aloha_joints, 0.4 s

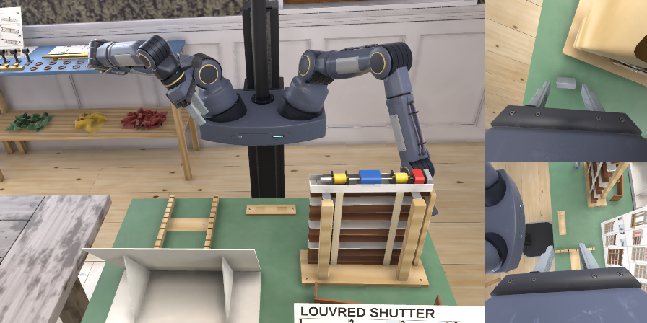R joints 60 51 104 106 136 -84 -40, 390 -157 404, 0 47 -88, 100 0 0, 50. L joints 24 58 -14 77 -10 36 -7, 495 443 49, 0 0 -100, 27 -96 0, 62. Torso joints 585. Base. Camera 1456 75 1019, -80 -9 -59, -7 100 -7
[0.414, 1.010, -0.238, 1.338, -0.172, 0.632, -0.123, 0.56, 1.053, 0.886, 1.812, 1.852, 2.374, -1.463, -0.692, 0.45, 0.585, 0.000, 0.000, 0.000]

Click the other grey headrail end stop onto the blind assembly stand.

[0.424, 1.044, -0.236, 1.319, -0.171, 0.613, -0.124, 0.56, 1.053, 0.886, 1.812, 1.853, 2.374, -1.463, -0.692, 0.45, 0.585, 0.000, 0.000, 0.000]
